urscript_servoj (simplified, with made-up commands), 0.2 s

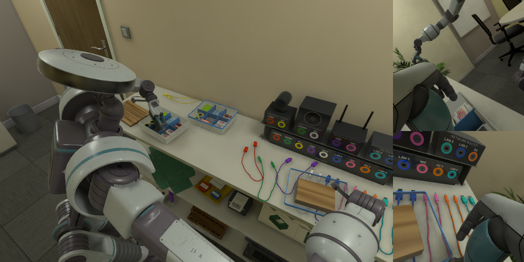R joints 91 66 -67 84 71 -49 27, 834 -508 74, 2 14 -99, 100 -9 1, 19, tips 21 30 153, 23 86 155, 8 54 93. L joints 94 103 -96 124 144 -52 -100, 370 378 56, 2 -33 -94, -10 94 -33, 58, tips 21 -4 153, 21 -110 155, 9 -54 93. Torso joints 430. Base. Camera 119 -690 943, 31 69 -65, 89 -44 -5
right: servoj([1.5884, 1.1584, -1.1768, 1.4708, 1.2366, -0.8570, 0.4778])
right: rq_move(213)
right: set_thumb([0.021, 0.030, 0.153])
right: set_index([0.023, 0.086, 0.155])
right: set_middle([0.008, 0.054, 0.093])
left: servoj([1.6329, 1.8001, -1.6737, 2.1632, 2.5213, -0.9082, -1.7441])
left: rq_move(130)
left: set_thumb([0.021, -0.004, 0.153])
left: set_index([0.021, -0.110, 0.155])
left: set_middle([0.009, -0.054, 0.093])
set_torso([0.430])
set_base([0.000, 0.000, 0.0000])

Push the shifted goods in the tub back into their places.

right: rq_move(214)
right: set_thumb([0.021, 0.031, 0.153])
right: set_index([0.022, 0.086, 0.154])
left: servoj([1.6344, 1.8006, -1.6774, 2.1590, 2.5322, -0.9114, -1.7557])
left: rq_move(121)
left: set_thumb([0.021, 0.001, 0.153])
left: set_index([0.021, -0.111, 0.155])
left: set_middle([0.009, -0.055, 0.093])
set_base([0.000, 0.000, -0.0002])
